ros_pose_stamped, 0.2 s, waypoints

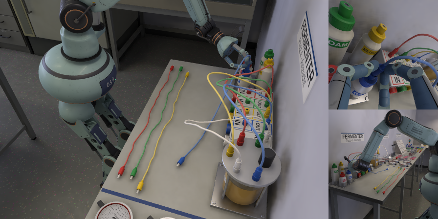R 638 162 134, 83 -47 -30, -44 -88 15, 7, tips 0 -17 146, 6 6 142, -7 7 143. Base. Camera 602 -827 756, -23 69 -69, 95 31 -1
pose: {position: {x: 0.6384, y: 0.1617, z: 0.1341}, orientation: {x: 0.793, y: -0.143, z: 0.560, w: 0.194}}
gripper: {position: 0.0074}
thumb: {thumb_x: 0.0000, thumb_y: -0.0171, thumb_z: 0.1458}
index: {index_x: 0.0057, index_y: 0.0065, index_z: 0.1422}
middle: {middle_x: -0.0067, middle_y: 0.0066, middle_z: 0.1430}
base: {forward: 0.0000, left: 0.0000, turn_left: 0.000}

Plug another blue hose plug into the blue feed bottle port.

pose: {position: {x: 0.6384, y: 0.1617, z: 0.1341}, orientation: {x: 0.793, y: -0.142, z: 0.560, w: 0.194}}
gripper: {position: 0.0323}
thumb: {thumb_x: 0.0000, thumb_y: -0.0242, thumb_z: 0.1468}
index: {index_x: 0.0228, index_y: 0.0125, index_z: 0.1472}
middle: {middle_x: -0.0228, middle_y: 0.0127, middle_z: 0.1470}
